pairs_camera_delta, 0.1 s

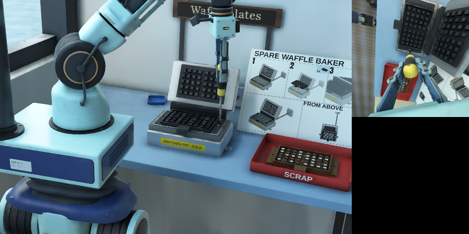R 143 -136 1524, 4 92 39, -15 -38 91, 31. Base. Camera 713, 4 -92 -39

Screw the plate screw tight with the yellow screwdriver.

position x=-2 y=+4 z=+3 rotation rx=-0.4 ry=+11.5 rz=+4.8 grip=-9 | base forward=+0 left=+0 turn_left=+0.0
